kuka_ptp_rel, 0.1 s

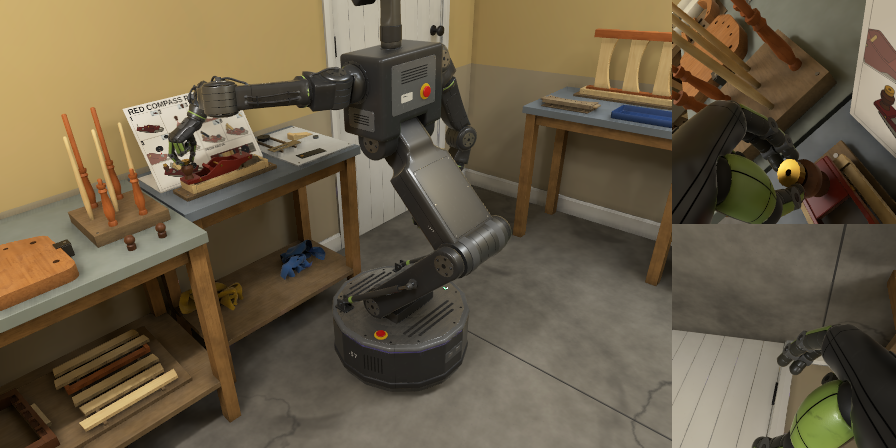R joints -10 26 -70 51 -68 -64 -11, 181 -361 435, 81 -59 4, 15 13 -98, 70, tips 15 5 124, 24 89 125, 6 90 126, -10 40 66, -22 39 60. L joints 106 73 -114 99 58 -93 108, 449 516 879, -1 1 -100, -15 -99 0, 19, tips 15 -30 124, 24 -65 126, 6 -63 125, -10 -40 61, -21 -40 54. Torso joints 341. Base. Camera -1033 1173 1443, 67 -57 -48, -68 -73 -7

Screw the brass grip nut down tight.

R: GRIP(69.6)
L: PTP_REL {A1 0.10, A2 3.66, A3 0.76, A4 1.93, A5 -0.90, A6 6.22, A7 -10.35}
L: GRIP(3.6)
L: SET_ring({ring_x 0.1, ring_y -0.9, ring_z -1.3})
L: SET_little({little_x 0.0, little_y -0.1, little_z -1.0})
